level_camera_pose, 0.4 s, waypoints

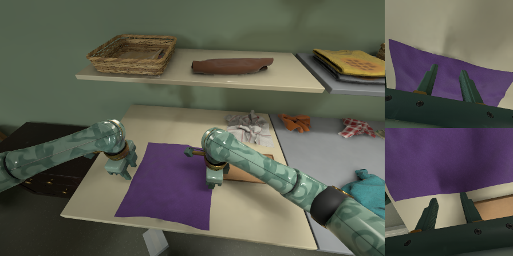R 69 520 246, 0 100 0, 11 0 99, 42. L -233 519 279, 1 100 1, 11 -1 99, 42. Base. Head 6 46. Camera 1405, 0 72 70, 100 0 0
R517630311500600500511500599042 L442630320501600501511499599042 B500500500 E500500

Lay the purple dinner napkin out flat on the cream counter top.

R519629317500600500511500599042 L442629325501600500511499599042
